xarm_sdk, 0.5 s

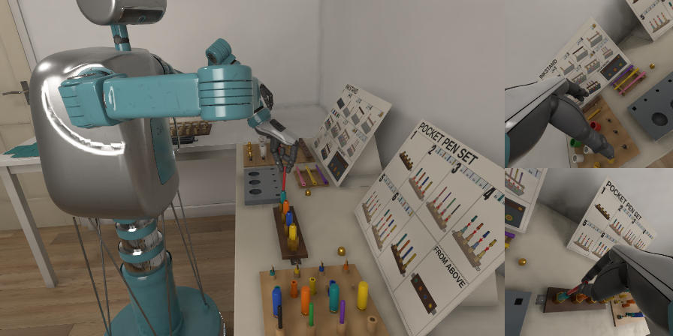R 477 -116 139, 0 0 -100, 87 -49 0, 0, tips 16 37 124, 16 54 126, 6 46 63. L 409 238 225, 0 0 -100, -100 0 0, 96, tips 15 12 123, 21 -106 124, 4 -106 125. Base. Camera 388 -909 492, 0 92 -40, 100 -3 -7
right.set_servo_cartesian([476.8, -115.7, 139.2, -179.9, -0.1, 60.5])
right.set_gripper_position(0)
right.move_thumb(15.6, 37.3, 124.0)
right.move_index(16.2, 54.0, 125.8)
right.move_middle(6.3, 45.6, 63.0)
left.set_servo_cartesian([409.3, 238.3, 225.1, -180.0, 0.1, -90.0])
left.set_gripper_position(850)
left.move_thumb(15.2, 12.0, 123.1)
left.move_index(21.2, -105.7, 124.2)
left.move_middle(4.1, -106.2, 125.3)
base.move(0.0, 0.0, 0.0)

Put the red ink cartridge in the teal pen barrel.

right.set_servo_cartesian([476.7, -115.7, 135.7, -179.9, -0.1, 60.6])
right.move_thumb(17.8, 49.4, 120.0)
right.move_index(17.9, 41.0, 121.8)
right.move_middle(6.3, 45.5, 62.8)
left.set_servo_cartesian([409.0, 238.2, 225.3, -180.0, 0.1, -90.0])
base.move(-0.1, -0.1, 0.0)
